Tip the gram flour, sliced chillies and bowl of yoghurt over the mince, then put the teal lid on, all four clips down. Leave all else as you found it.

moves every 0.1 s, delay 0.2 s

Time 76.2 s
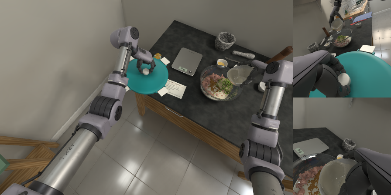C566 R624640341479598505522500598096t515488622i527617619m505613624r484606622l461598605e597621247 L499647355502598483401500486029t515476624i522433625m505431625r488457556l472460550e464606283 E507566

B514449465
B516442461
B517439459
B518436457
B517437457
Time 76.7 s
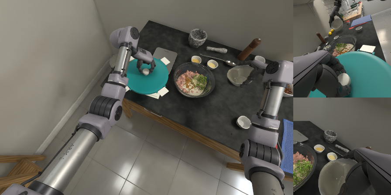C567 R631643339480598505524500597096t515488622i527617619m505613624r484606622l461598605e599625246 L507651355502598483401500487029t515476624i522433625m505431625r488457556l472460550e466610283 E507566

Rt502532503i498476508r500494501 B516443460
B514450465
B512459472
B509468479
B505482487
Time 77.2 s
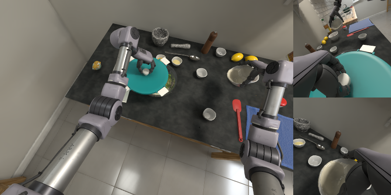C566 R631640345480598505523500597096t516488622i527617619m505613624r484605622l461598605e600622251 L506648359502598483401500487029t515476624i522433625m505431625r488457556l472460550e467607287 E507566

hold
hold
Rt499532502r500494502
hold
hold
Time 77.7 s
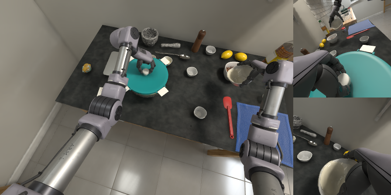C566 R622642343479598505522500598096t516488622i527617619m505613624r484605622l461598605e596623248 L498649356502598483401500486029t515476624i522433625m505431625r488457556l472460550e464609285 E507566

hold
hold
R498498500501502501500t498530502i498475508m500478503 L501500500
R496498499502504502500 L502502499
R492500498502507503500 L502505497
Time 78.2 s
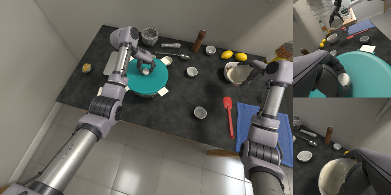C566 R623641343479598505523499597096t516489623i527618619m505614623r484606622l461598605e596624248 L499649356502598483401500486029t515476624i522433625m505431625r488457556l472460550e464609285 E507566

R488501497503511504500 L502507497
R483502496505514506500 L502508498
R481503495506516507500 L501508499
R481505494505516508500 L501509499501500501500
R480507495505516508500 L501508500
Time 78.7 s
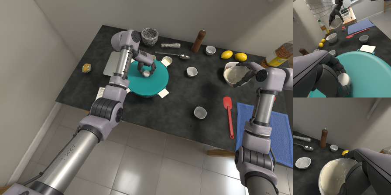C566 R616642342473595517543496590096t516489623i527618619m505614623r484606622l461598605e593632241 L499653355502598483401500486029t515476624i522433625m505431625r488457556l472460550e464611284 E507566

R480509495505516507500 L501507500
R479511495506517507500 L500506501
R480512495506517507500 L500505500
R482514496505516508500 L500502501
R483516496505516508500 L500501501
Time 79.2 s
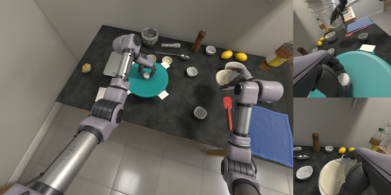C566 R606647340469589534567495574096t516489623i527618619m505614623r484606622l461598605e584640235 L500657355502599483401499486029t516476624i522433625m505431625r488457556l472460550e465612284 E507566

R484519496505515507500
R484525496505514506500
R485530497504511505500
R487534498502507503500
R491535498501504502500
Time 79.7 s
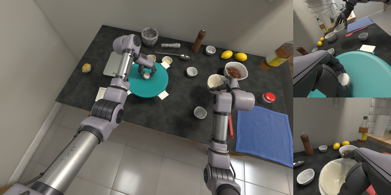C566 R597657338470581550585499553096t515489623i527618619m505614623r484606622l461598605e570648228 L500657355502599483401499486029t516476624i522433625m505431625r488457556l472460550e465612283 E507566

R494533499
R497528499
R499521500
R499516500
R500509501
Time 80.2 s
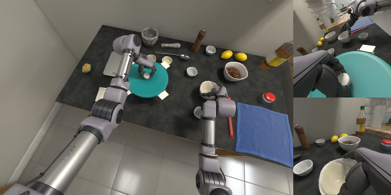C566 R594675337471580552587500549096t515489623i527618619m505614623r484606622l461598605e562651223 L500657355502599484401499486029t516476624i522433625m505431625r488457556l472460550e465612283 E507566

R500505501
Rt498529502i498475508
R499504500
hold
hold
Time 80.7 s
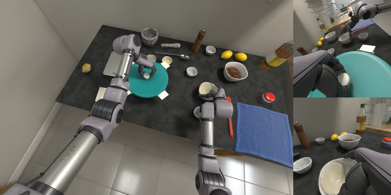C566 R594677337471579553587500549096t515489623i527618618m505614623r484606622l461598605e561652222 L500657355502599484401499486029t516476624i522433625m505431625r488457556l472460550e464612283 E507566

hold
hold
hold
Lt502472491m500513496
hold
